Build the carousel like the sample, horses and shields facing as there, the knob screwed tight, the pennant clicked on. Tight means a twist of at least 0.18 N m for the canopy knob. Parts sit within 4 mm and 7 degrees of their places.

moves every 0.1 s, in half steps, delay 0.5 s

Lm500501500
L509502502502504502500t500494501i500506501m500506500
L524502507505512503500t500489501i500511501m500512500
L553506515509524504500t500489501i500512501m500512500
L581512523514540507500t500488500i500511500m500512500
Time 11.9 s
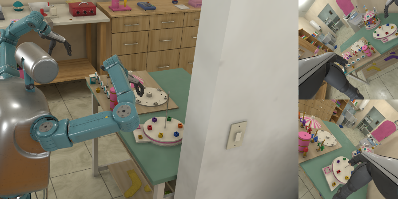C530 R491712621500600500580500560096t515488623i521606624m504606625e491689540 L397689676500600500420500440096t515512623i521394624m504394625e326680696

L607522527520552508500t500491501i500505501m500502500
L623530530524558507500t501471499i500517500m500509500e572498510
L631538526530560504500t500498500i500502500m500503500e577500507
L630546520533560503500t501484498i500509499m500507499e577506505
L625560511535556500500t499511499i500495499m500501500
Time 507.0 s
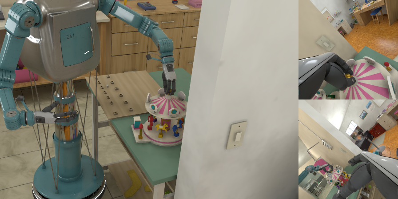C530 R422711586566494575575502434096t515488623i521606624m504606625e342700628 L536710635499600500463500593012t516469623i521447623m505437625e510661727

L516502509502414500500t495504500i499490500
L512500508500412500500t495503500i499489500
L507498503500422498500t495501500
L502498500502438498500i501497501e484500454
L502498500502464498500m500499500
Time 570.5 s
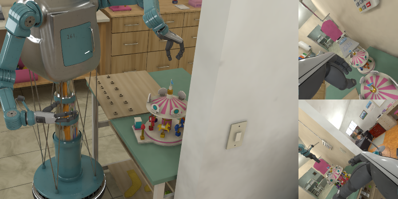C530 R423711586566494575575502434096t515488623i521606624m504606625e342700628 L540665637507600503408507461026t515474625i521433625m504432626e502610698

done
